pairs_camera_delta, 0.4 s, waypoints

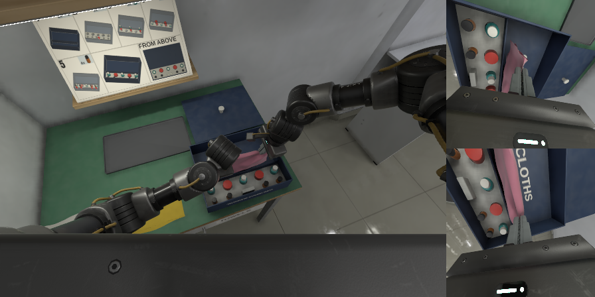R 146 8 781, -16 35 93, -31 -91 29, 2. L -12 54 755, -7 21 98, -30 -94 18, 2. Base. Head 0 60. Camera 820, 0 -50 -87

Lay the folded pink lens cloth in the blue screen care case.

R: position x=+1 y=+10 z=+5 grip=-1 | L: position x=+2 y=+9 z=+5 rotation rx=-0.3 ry=+0.1 rz=+0.0 grip=-2 | base forward=+0 left=+0 turn_left=+0.0 | head pan=+0.1 tilt=+0.0
